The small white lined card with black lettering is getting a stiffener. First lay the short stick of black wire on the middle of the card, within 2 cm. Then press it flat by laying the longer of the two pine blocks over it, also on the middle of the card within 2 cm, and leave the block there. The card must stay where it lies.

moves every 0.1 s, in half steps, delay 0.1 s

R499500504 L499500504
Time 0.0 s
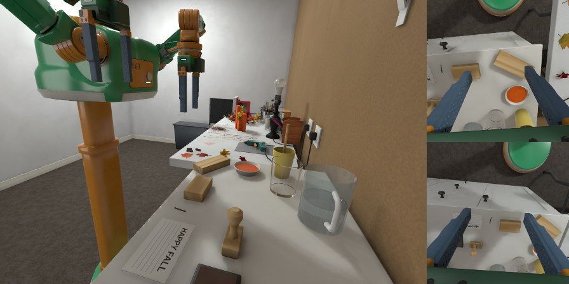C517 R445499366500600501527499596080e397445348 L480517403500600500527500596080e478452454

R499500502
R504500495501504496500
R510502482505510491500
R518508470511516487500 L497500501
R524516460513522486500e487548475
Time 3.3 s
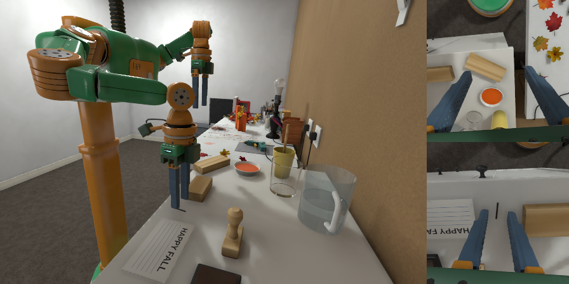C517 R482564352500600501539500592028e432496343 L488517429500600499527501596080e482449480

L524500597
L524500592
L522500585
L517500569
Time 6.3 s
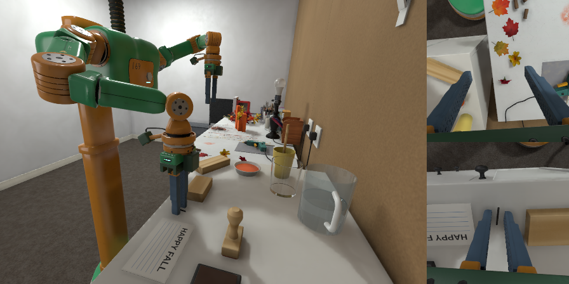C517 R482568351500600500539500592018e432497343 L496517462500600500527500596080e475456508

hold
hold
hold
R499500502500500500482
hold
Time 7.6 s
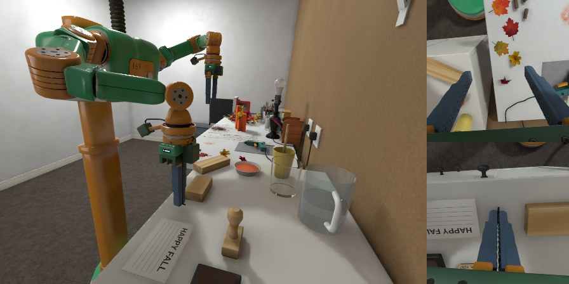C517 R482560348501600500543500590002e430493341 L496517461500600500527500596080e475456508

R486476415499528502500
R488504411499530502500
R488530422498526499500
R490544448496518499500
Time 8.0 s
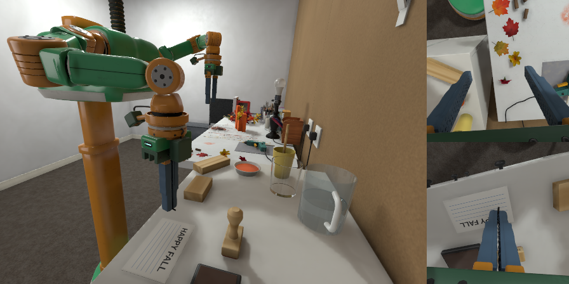C517 R480556333500600501558499581002e429491340 L496517461500600500527500596080e475456508

R493544477496510499500
R497530495
hold
hold
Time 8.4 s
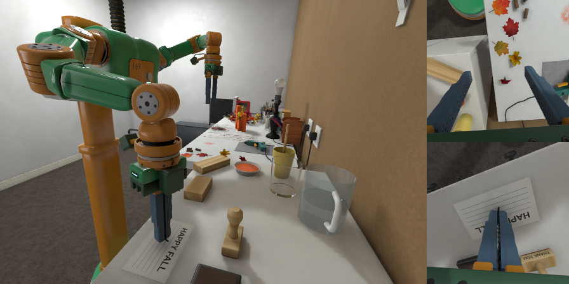C517 R479565326500600500565500576002e431494341 L496517461500600500527500596080e475456508

R497500501
hold
R499502502
R500508500501500503500
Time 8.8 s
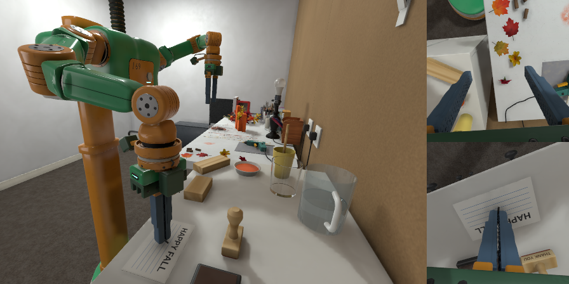C517 R479565326500600500565500576002e431494341 L496517461500600500527500596080e475456508

R500512500
R500510500
R499506502
R497504501500500500514
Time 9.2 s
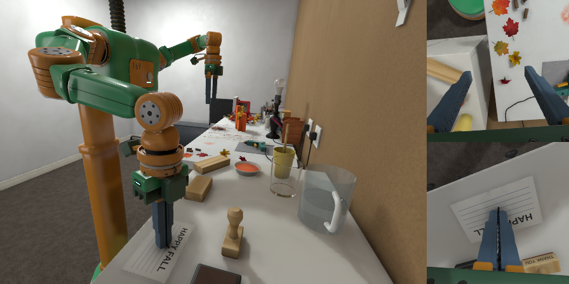C517 R479567325499600500565500576002e433495343 L496517461500600500527500596080e475456508

hold
hold
hold
hold
R499486504
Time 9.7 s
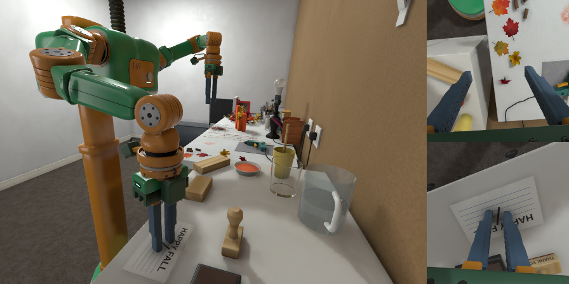C517 R479568325499600500565500576016e433495343 L496517461500600500527500596080e475456508

R499464504500500500510
R501442515500502500500
R504430531500508500515
R509438554498522499500
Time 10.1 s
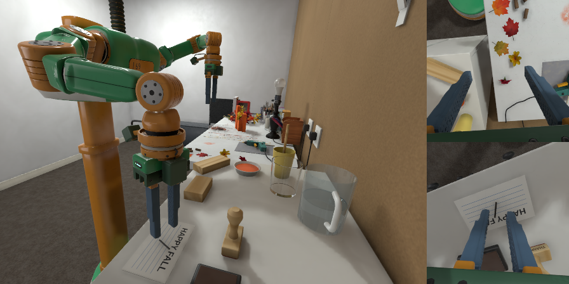C517 R480558327499600500566500575034e431492341 L496517461500600500527500596080e475456508

R517460575500538500509
R521480589500550500500
R521492594500558500510
R520498596503560499500
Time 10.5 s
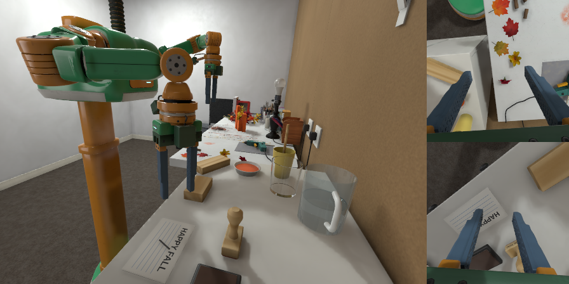C517 R484551344499600499586501551053e432490341 L496517461500600500527500596080e475456508

R520500596503560499510
R520500596501562498500
R520502596501562498509
R520502596503562499500
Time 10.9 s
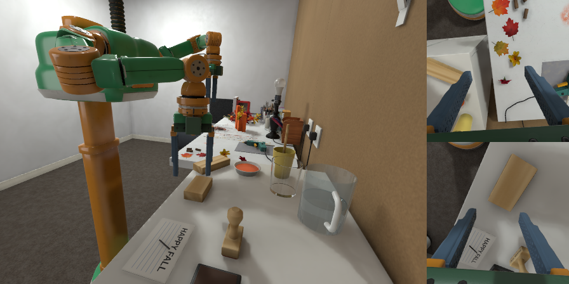C517 R488551364500600499600500508073e439493346 L496517461500600500527500596080e475456508

R520500596503562499500
R522500596501562498500
R521500594501560498500
R521500594503560499500
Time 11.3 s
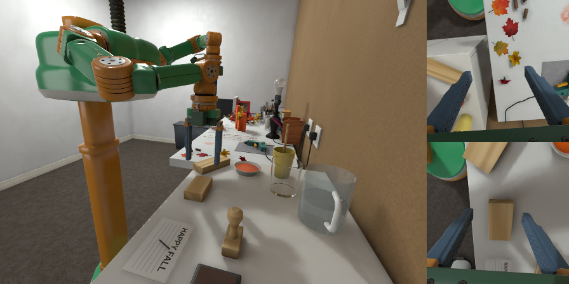C517 R493551385500600499592500462074e449496356 L496517462500600500527500596080e475456508

R520502596503558499500
R520508591501546498500
R517518586501532498500
R514528566501518496500
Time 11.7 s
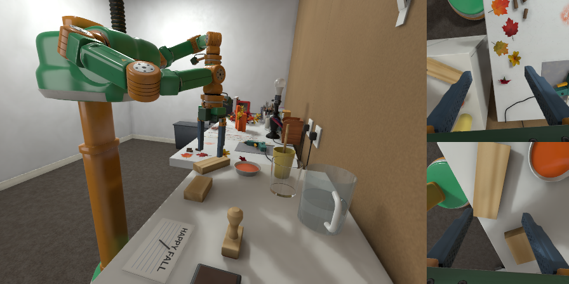C517 R498552404499600499572500430074e458498371 L496517462500600500527500596080e475456508

R507536536
R500528513
R497512501503500499500
R498502499
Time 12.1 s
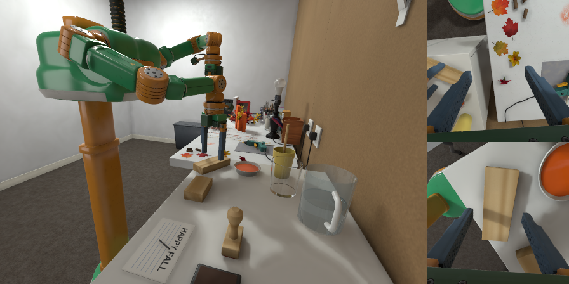C517 R499558412500600500568500427074e460500379 L496517462500600500527500596080e475456508

hold
hold
R498508499
R498518499
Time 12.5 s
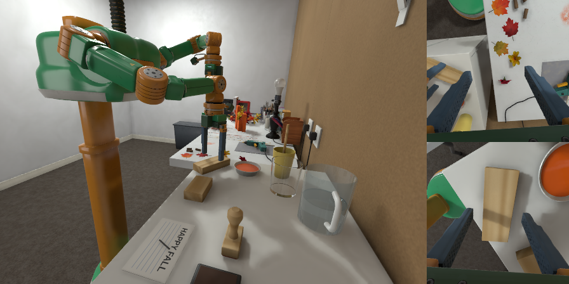C517 R500559412500600500568500427074e460500379 L496517462500600500527500596080e475456508

R498528499
R498532499500502500490
R498528499
R499522502
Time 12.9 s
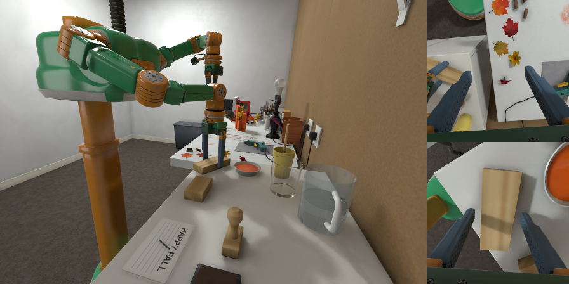C517 R500565412500600500567500426063e459502380 L496517462500600500527500596080e475456508

R498514499
hold
hold
R498498499500500500477
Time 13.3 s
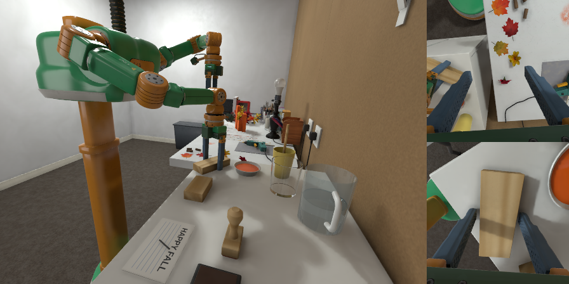C517 R500567412500600500567500426064e459503381 L496517462500600500527500596080e475456508

hold
hold
hold
hold
R497484497
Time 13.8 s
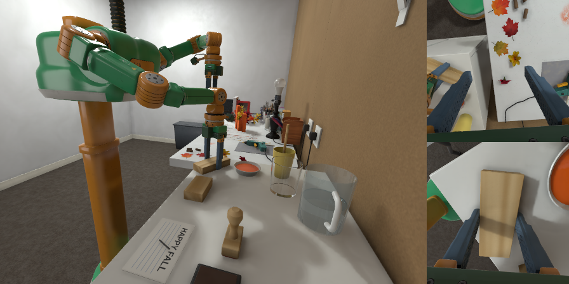C517 R500567412500600500567500426049e459503382 L496517462500600500527500596080e475456508

R497462497
R491444482
R486432459500498500500
R479444430500494500500e486488440
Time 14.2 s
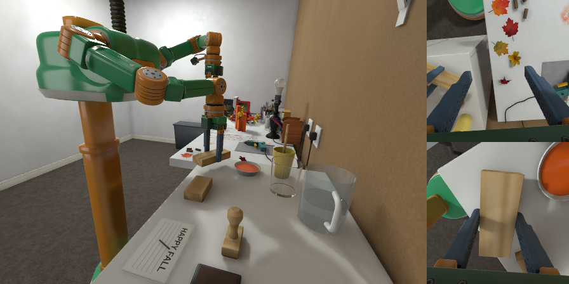C517 R499558409501600500567500426049e459501378 L497517462500600500527500596080e475456508

R474468407499490502500e472498432
R470488395499486504500
R469496392499480502500
R471500393499474502500
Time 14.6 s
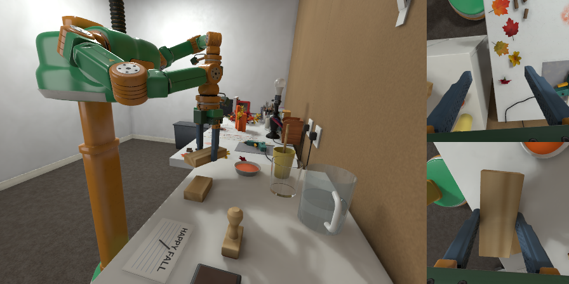C517 R494551386501600501575500434049e451499358 L496517462500600500527500596080e475456508

R471500393499470502500
R468500394499470502500
R468502394497470501500
R471500393497470501500
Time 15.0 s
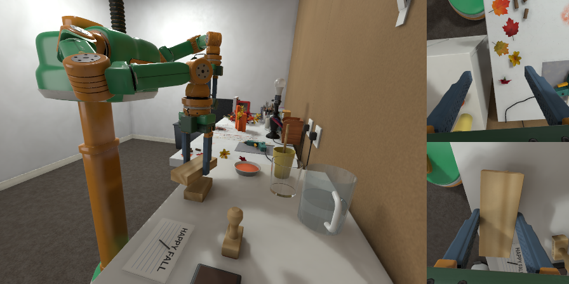C517 R488552363500600501588500453049e439495346 L496517461500600500527500596080e475456508

R471500393499472502500
R473500394500476500500
R471502393498482499500
R473518404497488501500
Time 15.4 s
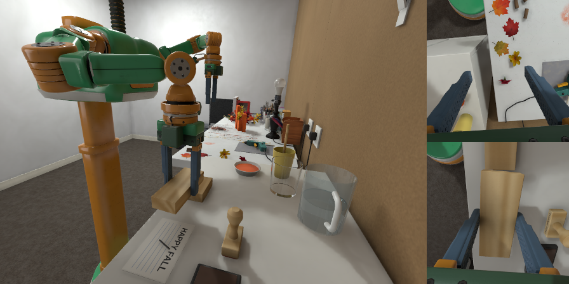C517 R483552342500600502595501468049e433493342 L496517461500600500527500596080e475456508

R477538418497492501500
R483546444
R491546472
R496532492
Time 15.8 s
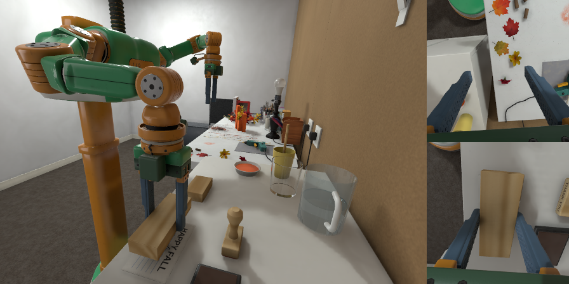C517 R479561326499600501596501473049e431494342 L496517461500600500527500596080e475456508

R497512501
R497502501
hold
hold
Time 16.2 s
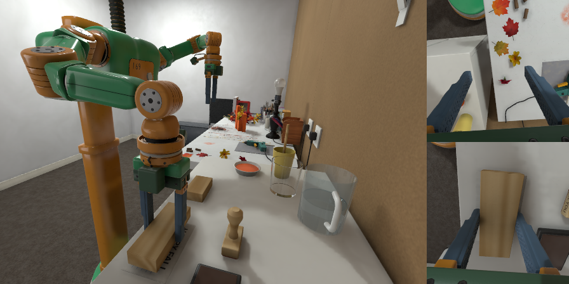C517 R479563326499600501596501473049e432494342 L496517461500600500527500596080e475456508

R499500502
R499506504
R499508504
R497508503
R497508503
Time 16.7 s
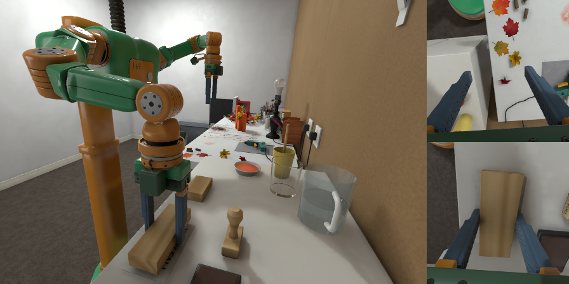C517 R480564326499600501596501473049e432495342 L496517461500600500527500596080e475456508

R499506502
R499506502
R497506501
R497498501
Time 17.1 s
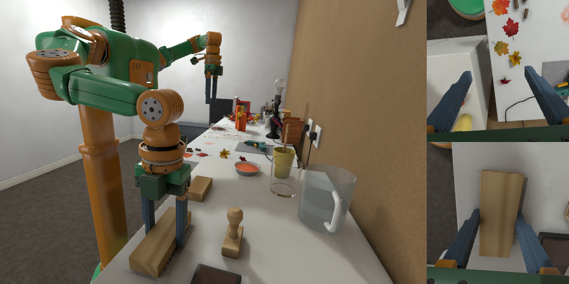C517 R480566326500600500596501473049e432496343 L496517461500600500527500596080e475456508

hold
hold
hold
R497498503
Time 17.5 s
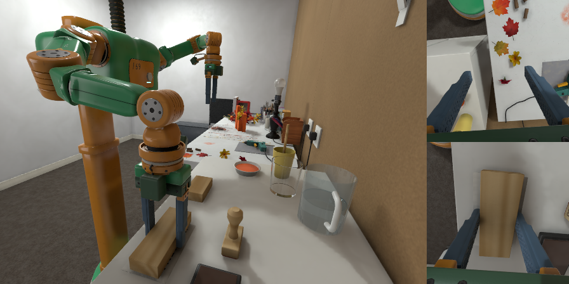C517 R480566326499600501596501473049e433496343 L496517461500600500527500596080e475456508

hold
R497498503500500500519
R497500501
hold
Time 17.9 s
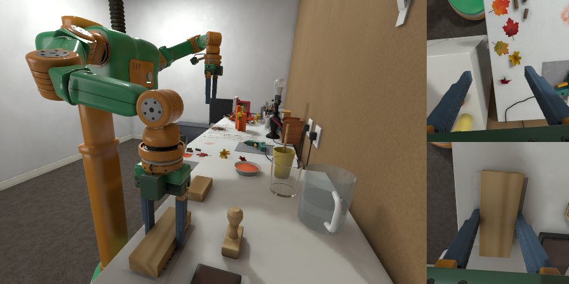C517 R479566326499600501596501473067e432496343 L496517461500600500527500596080e475456508

hold
hold
R497488503
R497472503
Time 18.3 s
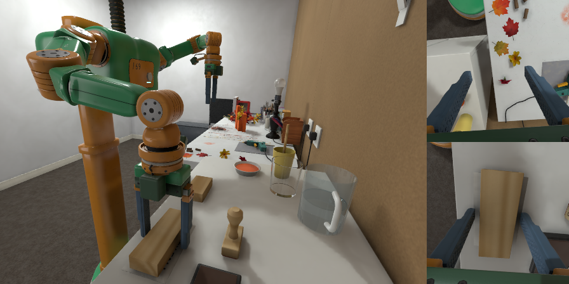C517 R480566326499600501596501473068e432496343 L496517461500600500527500596080e475456508

R496452505
R493434508
R487426513
R482424517500500500500
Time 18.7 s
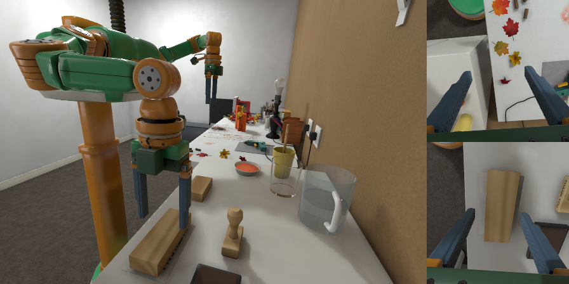C517 R479554327500600500596500473068e430492340 L496517461500600500527500596080e475456508

R479434518
R482452517
R488474511
R496490505
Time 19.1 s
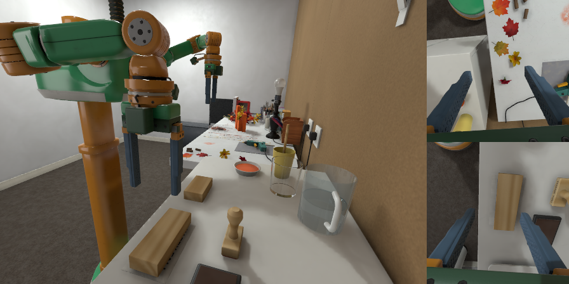C517 R475542330500600500596500473068e425487338 L496517461500600500527500596080e475456508

hold
hold
R497500503
hold
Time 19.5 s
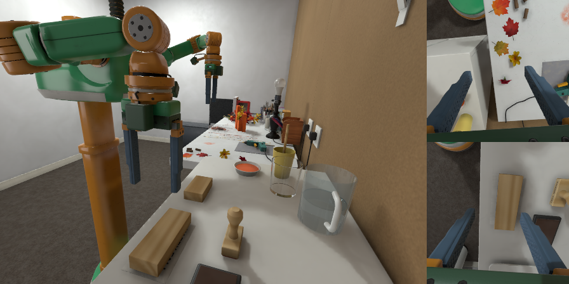C517 R475541331500600501596501473068e425487337 L496517461500600500527500596080e475456508

hold
hold
hold
hold
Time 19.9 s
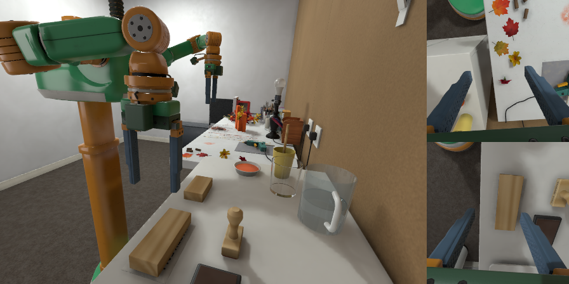C517 R475541331500600501596501473068e425487337 L496517461500600500527500596080e475456508

hold
hold
hold
hold
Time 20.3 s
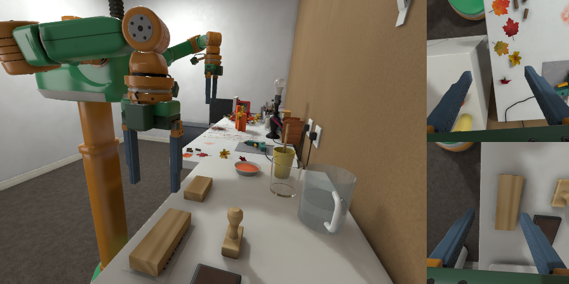C517 R475541331500600501596501473068e425487337 L496517461500600500527500596080e475456508

done
